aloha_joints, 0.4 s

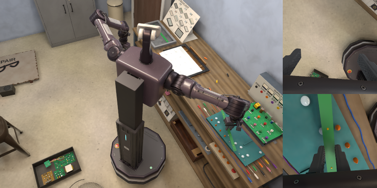R joints 21 101 -64 94 -47 7 53, 276 -580 831, 0 0 -100, -59 81 0, 19. L joints -49 122 13 95 -48 16 119, 439 455 897, 0 0 -100, 0 -100 0, 110. Torso joints 765. Base. Camera -747 -476 2223, 53 33 -78, 55 -83 2
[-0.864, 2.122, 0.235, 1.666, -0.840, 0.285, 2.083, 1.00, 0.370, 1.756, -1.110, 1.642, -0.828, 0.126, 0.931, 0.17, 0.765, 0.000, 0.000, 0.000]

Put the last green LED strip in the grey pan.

[-0.878, 2.129, 0.241, 1.652, -0.834, 0.294, 2.083, 1.00, 0.371, 1.750, -1.103, 1.640, -0.839, 0.121, 0.930, 0.08, 0.765, 0.013, 0.006, 0.034]
